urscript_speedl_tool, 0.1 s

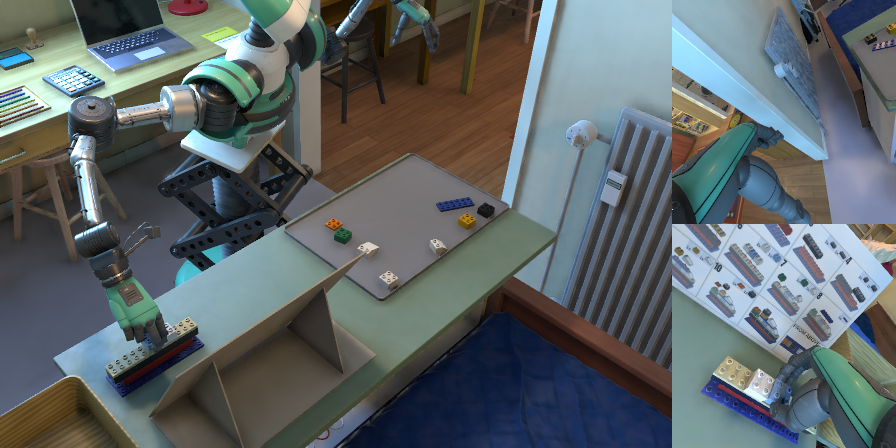R -350 1039 896, 0 100 0, 68 0 -74, 25, tips 15 26 124, 23 66 126, 6 66 125, -10 42 56, -22 41 51. L 245 904 1932, 0 100 0, -92 0 38, 96, tips 15 12 123, 21 -106 124, 4 -106 125, -13 -107 122, -28 -104 102. Base. Camera 1115, 1 64 77, 100 -1 0

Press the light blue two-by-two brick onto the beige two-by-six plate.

speedl(in_tool([0.002, 0.000, 0.006, 0.00, 0.00, 0.00]), a=5) # right
rq_move(226) # right
set_thumb([0.000, 0.000, 0.000]) # right
set_index([0.000, 0.000, 0.000]) # right
set_middle([0.000, 0.000, 0.000]) # right
set_ring([0.000, 0.000, 0.000]) # right
set_little([0.000, 0.000, 0.000]) # right
speedl(in_tool([0.000, 0.000, 0.000, 0.00, 0.00, 0.00]), a=5) # left
rq_move(0) # left
set_thumb([0.000, 0.000, 0.000]) # left
set_index([0.000, 0.000, 0.000]) # left
set_middle([0.000, 0.000, 0.000]) # left
set_ring([0.000, 0.000, 0.000]) # left
set_little([0.000, 0.000, 0.000]) # left
set_base([0.000, 0.000, 0.00])
